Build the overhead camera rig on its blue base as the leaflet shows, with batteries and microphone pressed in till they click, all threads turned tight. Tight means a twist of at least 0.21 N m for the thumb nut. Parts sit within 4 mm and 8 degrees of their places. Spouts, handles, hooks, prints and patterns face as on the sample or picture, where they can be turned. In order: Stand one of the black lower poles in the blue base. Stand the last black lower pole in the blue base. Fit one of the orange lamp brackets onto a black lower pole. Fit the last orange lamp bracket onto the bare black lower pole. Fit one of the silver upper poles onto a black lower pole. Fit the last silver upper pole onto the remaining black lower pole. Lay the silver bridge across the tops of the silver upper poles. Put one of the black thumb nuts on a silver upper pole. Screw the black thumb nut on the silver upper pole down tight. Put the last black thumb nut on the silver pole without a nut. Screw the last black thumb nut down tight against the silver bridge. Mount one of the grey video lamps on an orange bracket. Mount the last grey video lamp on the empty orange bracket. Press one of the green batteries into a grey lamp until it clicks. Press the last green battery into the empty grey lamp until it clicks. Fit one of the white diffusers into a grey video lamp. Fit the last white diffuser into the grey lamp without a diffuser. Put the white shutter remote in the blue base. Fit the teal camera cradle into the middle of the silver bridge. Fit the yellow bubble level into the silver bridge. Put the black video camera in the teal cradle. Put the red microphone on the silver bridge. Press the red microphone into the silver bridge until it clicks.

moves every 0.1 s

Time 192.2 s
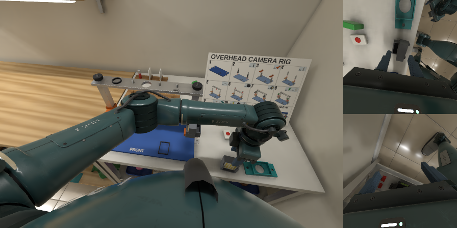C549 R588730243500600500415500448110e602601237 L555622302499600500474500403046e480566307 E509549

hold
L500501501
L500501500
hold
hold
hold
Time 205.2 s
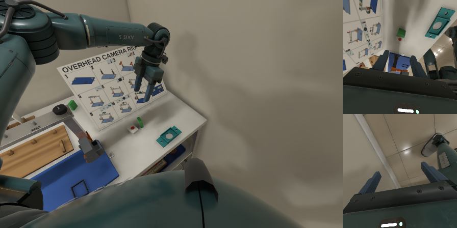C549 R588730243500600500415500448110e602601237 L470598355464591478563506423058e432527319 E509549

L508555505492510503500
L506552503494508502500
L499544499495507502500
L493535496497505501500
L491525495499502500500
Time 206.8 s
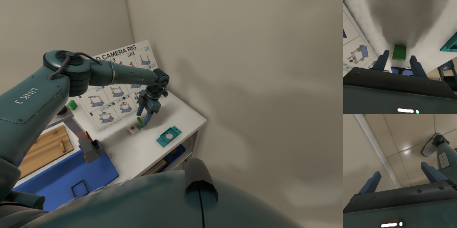C549 R588730243500600500415500448110e602601237 L463631352456586475551500414058e438548321 E509549

L496508497
L498504499
L499501500
hold
L500500500500500500460
L500500500500500500460
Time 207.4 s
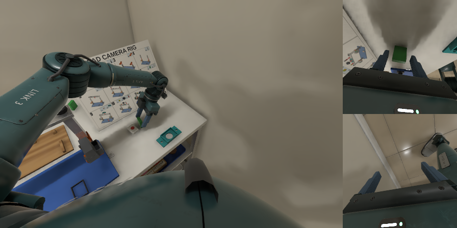C549 R588730243500600500415500448110e602601237 L462633352456586475551501414058e437549321 E509549

L500500500500500500460
L500500500500500500460
L500500500500500500462
hold
hold
hold
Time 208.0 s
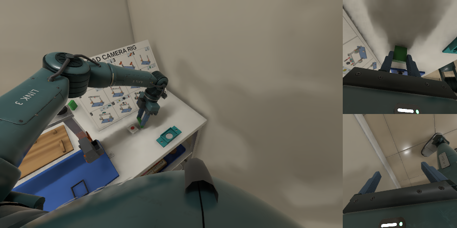C549 R588730243500600500414500448110e602601237 L462633352456586475551501414035e437549321 E509549

L500492500
L500483499
L500476497
L499472491
L496470480
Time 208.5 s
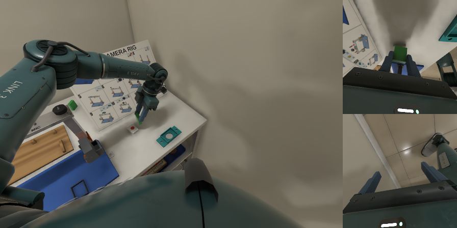C549 R588730243500600500414500448110e602601237 L462623350456586475551501414035e433543321 E509549

L493471469500500500500
L493476466
L494481469
L495486477
L497491484
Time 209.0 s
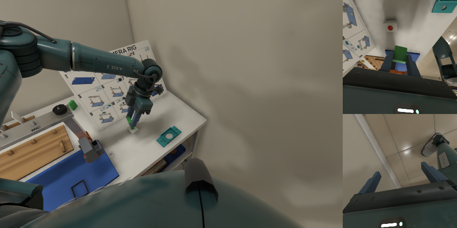C549 R588730243500600500415500448110e602601237 L459611334457587475551501414035e420533318 E509549

L499496492
hold
hold
hold
L500500500
B496502500
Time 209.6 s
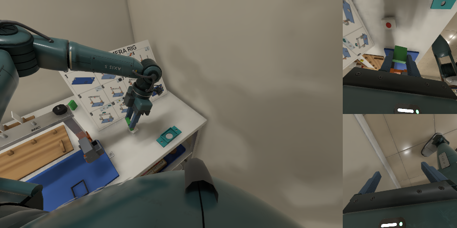C549 R588730243500600500414500448110e602601237 L458610332457586475551500414035e419533317 E509549

B485508498
B473515497
B467518496
B471515497
B484508498
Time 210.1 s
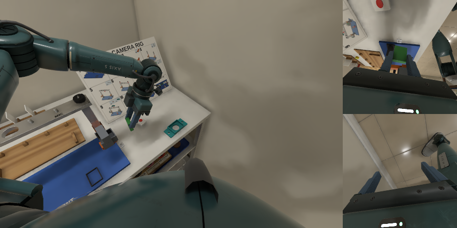C549 R589730243500600500415500448110e603602239 L459610333457587475551501414035e420533319 E509549

hold
hold
hold
hold
hold
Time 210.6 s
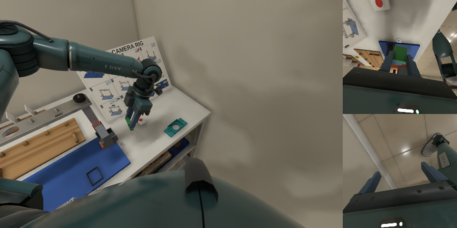C549 R588730243500600500414500448110e602601237 L458610332457586475551501414035e419533317 E509549

hold
L498490496500499500500
L495478491500497500500
L493464485500495500500
L491455479499493500500
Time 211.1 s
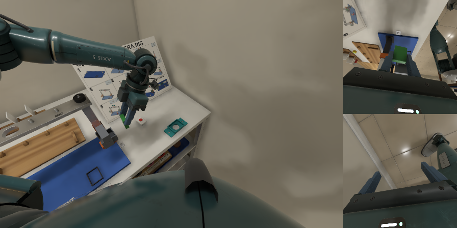C549 R588730243500600500414500448110e602601237 L456599327458587473556501417035e414528315 E509549

L489449476499492500500
L488451475499492500500e478471481
L489465476499493500500e484472482
L491481480499494501500e488483487
L495498488499496501500
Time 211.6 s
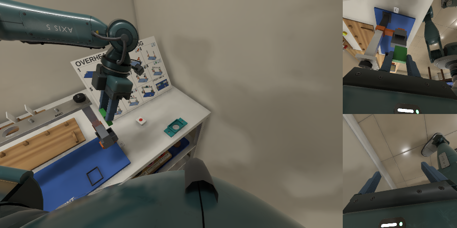C549 R588730243500600500414500448110e602601237 L450580316462586467566500425035e403515306 E509549

L498510496
L500510500
hold
hold
L500500500
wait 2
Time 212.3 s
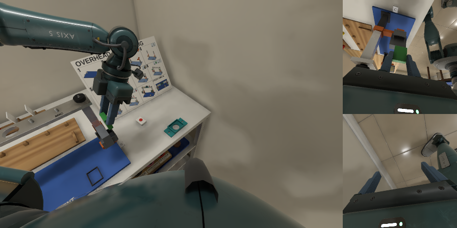C549 R588730243500600500415500448110e602601237 L450584315462586466566500425035e403517307 E509549

L497503502502500503500
L494506504504500506500
L496509502505500507500
L498512500506500507500
L499512499505500505500
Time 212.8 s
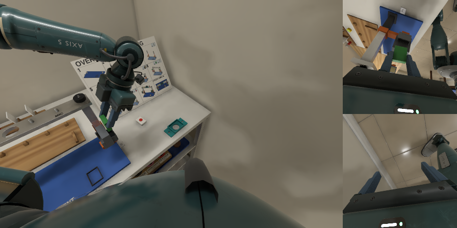C549 R588730243500600500414500448110e602601237 L449587316454584473566512426035e406517308 E509549

L500511498504500503500
L499511498
L498512498
L499510499
L500508500
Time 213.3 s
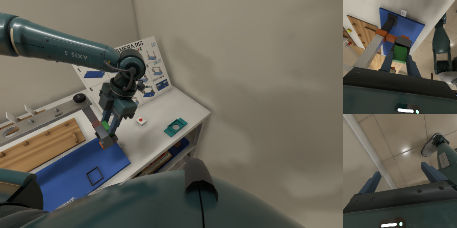C549 R588730243500600500415500448110e602601237 L448594315452584476565516426035e407519310 E509549

L501506499499500499500
L501504499498500498500
L500503500497500496500
L499503501496500494500
L499503501495500494500
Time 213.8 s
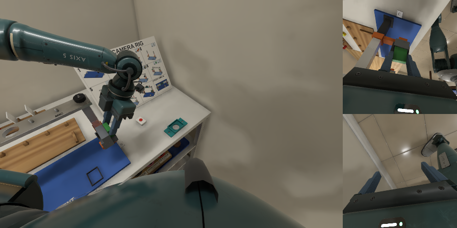C549 R588730243500600500414500448110e602601237 L448596315457586472566509426035e405521309 E509549

L499504501495500495500
L499506502497500496500
L499507502498500497500
hold
hold
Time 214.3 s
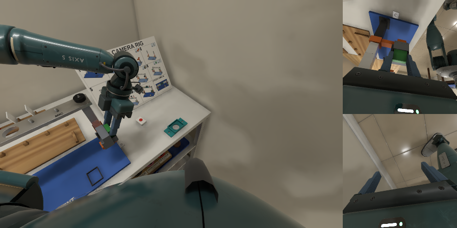C549 R588730243500600500414500448110e602601237 L448598316462586466567500425035e403524308 E509549

hold
L501504500503500502500
L501506499504500503500
L501509499504500503500
L501511499503500502500
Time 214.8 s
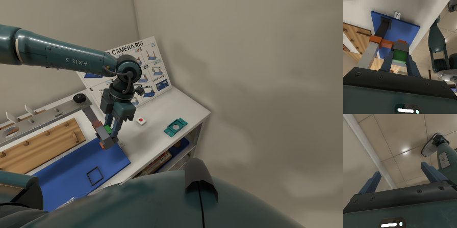C549 R588730243500600500414500448110e602602238 L448600316459586470566506425035e404524310 E509549

L501513500503500501500
L501512500e504501502
L500510500
hold
L500509501501500499500
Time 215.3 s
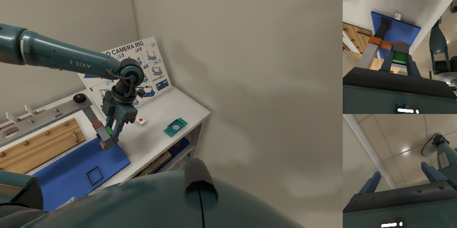C549 R588730243500600500415500448110e602601238 L448601315457585471566509426035e406523311 E509549

hold
hold
L499506502499500497500
L498503502498500495500
L498500503497500494500
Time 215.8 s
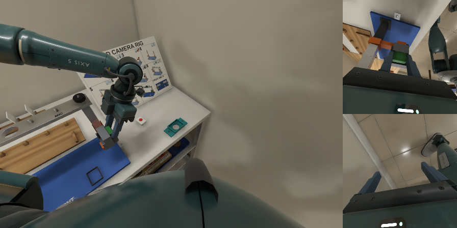C549 R588730243500600500415500448110e602601237 L448601316458586470567506426035e405523310 E509549

L498499502497500495500
L499500502
L500501501500500498500
hold
hold
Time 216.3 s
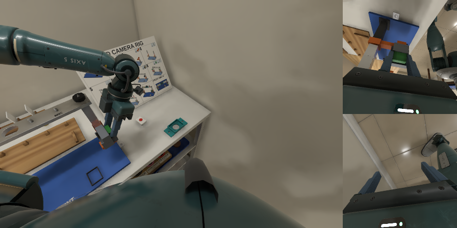C549 R588730243500600500414500448110e602601237 L448600316462586467567501426035e403524309 E509549

L500500500500500500500
hold
hold
hold
L500501501500500500515
hold
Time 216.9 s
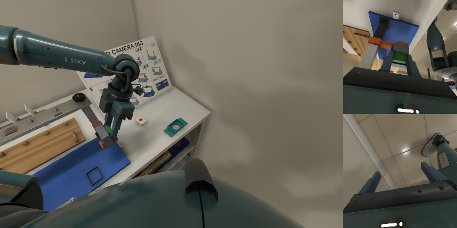C549 R588730243500600500415500448110e602601237 L448600316461586467567501426035e403524309 E509549

hold
L500500500
L501497501
L505490504500500499500
L507483506501500499500
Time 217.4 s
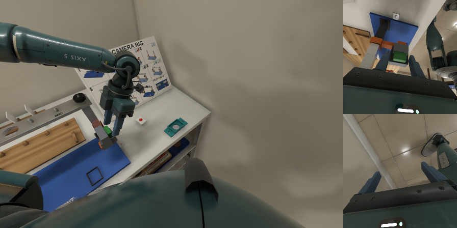C549 R588730243500600500415500448110e602601237 L449597317462587467567501426050e404523309 E509549

L507476506502500499500
L502470500504498499500
L491465489507497499500
L478463480509496499500
L469463480510495499500
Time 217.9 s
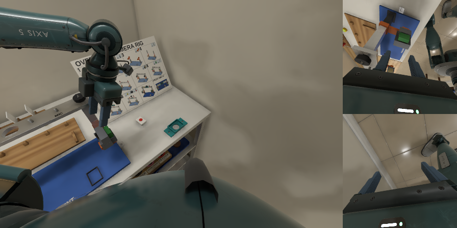C549 R588730243500600500415500448110e602601237 L444579313466591476571508430050e396516301 E509549

L462467488511494498486e458497456
L457475504512493497500
L454484520512493497500
L453491532512492497500
L455495538513492496500
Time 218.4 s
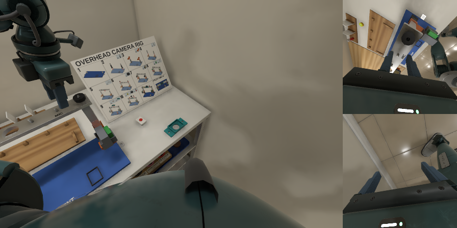C549 R588730243500600500415500448110e602601237 L420568321474596494580518443036e376522279 E509549

L456499540513492496500
L457503541514491495500
L459511542514491494500
L462519543514491494500
L466527542513492494500
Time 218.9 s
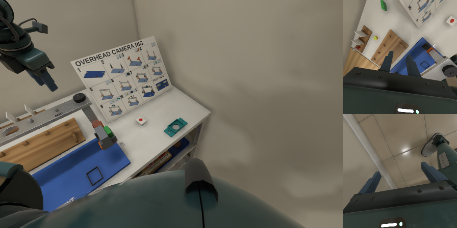C549 R588730243500600500415500448110e602601237 L400572341484598513590520461036e370531270 E509549

L470533541513492493500
L473538540513491493500
L476541538512492493500
L477542538512493493500
L477542537511493492500
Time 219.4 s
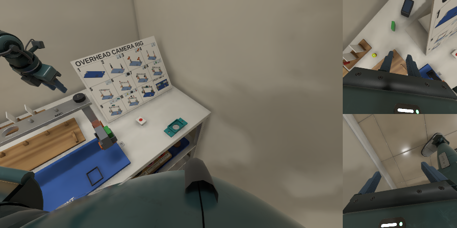C549 R588730243500600500415500448110e602601237 L385594364495594534597513480036e370535271 E509549

L477541537510493492500
L478541536510494493500
L480541534509495494500
L484538531507496495500
L490534526505497496500
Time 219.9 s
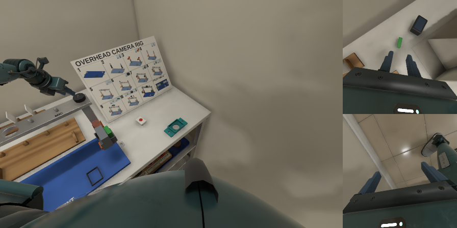C549 R588730243500600500415500448110e602601237 L375615382503588547600502491036e375540283 E509549

L496529519503498497500
L499522513502499499500
L500514508
L500507505
hold
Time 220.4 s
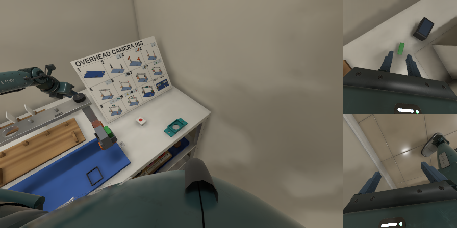C549 R588730243500600500415500448110e602601237 L375624387504587550600500492036e381545291 E509549

hold
hold
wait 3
L501507506500502500500
L502515512500504500500
L503520514500504500500
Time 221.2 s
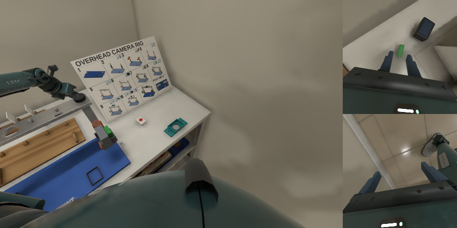C549 R588730243500600500415500448110e602601237 L375626389505587549600500490036e384548294 E509549

L501519512
L501515509
L501510506
L500505503
hold
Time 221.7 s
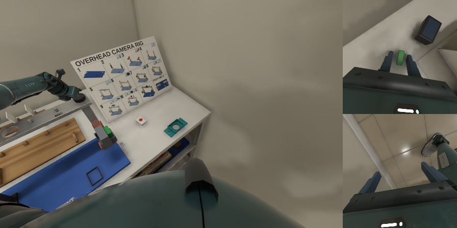C549 R588730243500600500415500448110e602601237 L376634394506587549599500487036e391556300 E509549

hold
L500500500500500500464
hold
hold
hold
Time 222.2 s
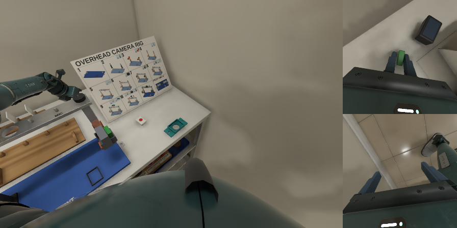C549 R588730243500600500415500448110e602601237 L376634394506587549599500488016e391556300 E509549

hold
hold
hold
hold
L500491500
L501481499
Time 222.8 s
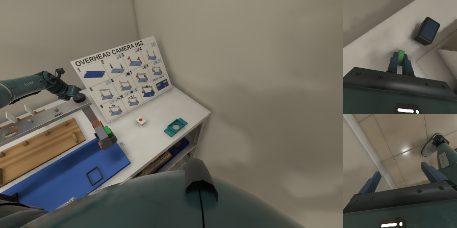C549 R588730243500600500415500448110e602601237 L376632394506587549599500488013e390555300 E509549

L503473493
L506471486e478469482
L511475474e473469472
L517482463
L522486455e472489455
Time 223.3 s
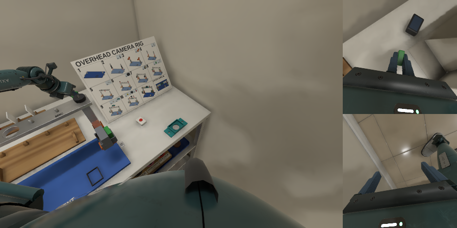C549 R588730243500600500415500448110e602602237 L382619380506587550599501488013e377541287 E509549

L524485452
L523485455
L520487460
L515490469
L510493479
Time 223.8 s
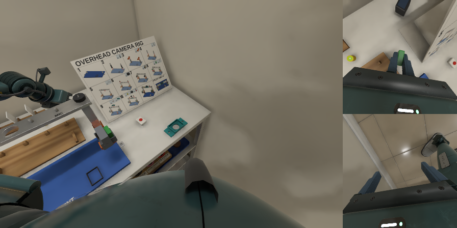C549 R588730243500600500414500448110e602601237 L392612359506586550599500488013e367541264 E509549

L505497489
hold
L500500500
hold
hold
B498502505
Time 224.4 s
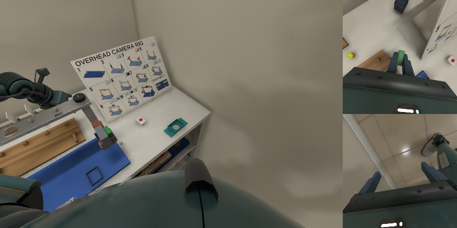C549 R588730243500600500415500448110e602601237 L393611357506587549599500487013e367541262 E509549

B495507518
B490514533
B485520547
B481524558
B479526566
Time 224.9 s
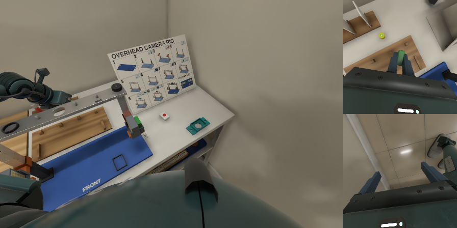C549 R588730243500600500415500448110e602601237 L393611357506587549599500487013e367541261 E509549

B478527569
B478527568
B480526563
B483522554
L501500500500499501500 B487517543
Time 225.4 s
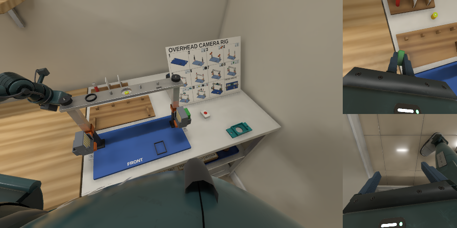C549 R589730243500600500414500448110e603601237 L393612357507587549599500487013e367541261 E509549

B491511529
B496505513
B499504508
B499508516
B497515530
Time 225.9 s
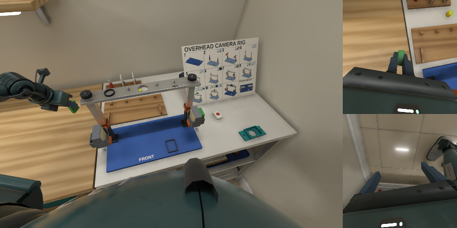C549 R588730243500600500415500448110e603601236 L393611357505587549599501488013e367541263 E509549

B495522543
B494528554
B493531561
B492532564
B492532564
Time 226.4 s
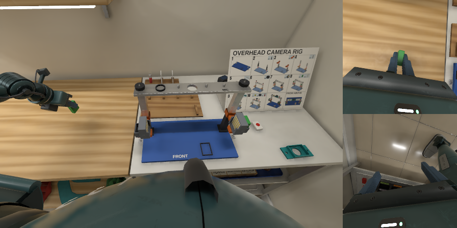C549 R588730243500600500415500448110e604601235 L393612357506587549599500488013e370541265 E509549

B493531562
B494528556
B495523546
B496517534
B498511521
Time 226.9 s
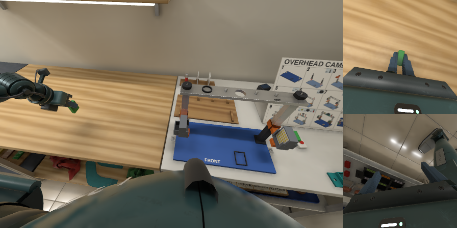C549 R589730243500600500414500448110e602601237 L393612357506587550599500488013e367541262 E509549

L501499500500500500500 B499504508
hold
hold
hold
hold
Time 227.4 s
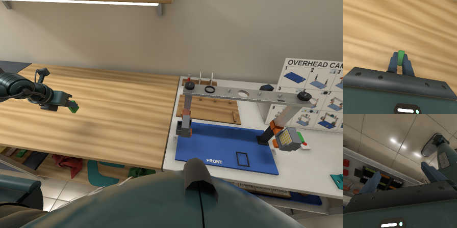C549 R588730243500600500415500448110e602601237 L393611357506587550599500488013e367541261 E509549

L507492499500501500500
L517482498499503500500
L528472496499505501500
L538466494499506501500
L546467492498507500500
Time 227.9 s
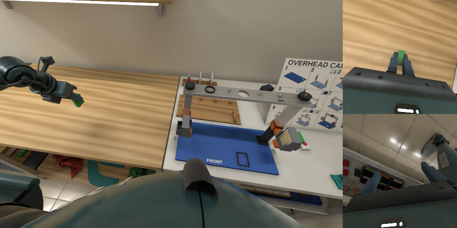C549 R588730243500600500414500448110e602601237 L404600356508587548598501482013e367541262 E509549

L552473490498509500500
L555481488499510501500
L557488486499510501500
L558493485498510500500e512486528
L558495486498510500500e514484531
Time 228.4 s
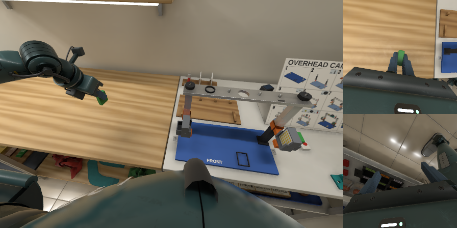C549 R588730243500600500415500448110e602601237 L438590348516589543593501463013e371536274 E509549

L558494486499511500500
L558495485499512500500
L558495484499512500500
L559494485499512499500
L559494485499512499500e533486536
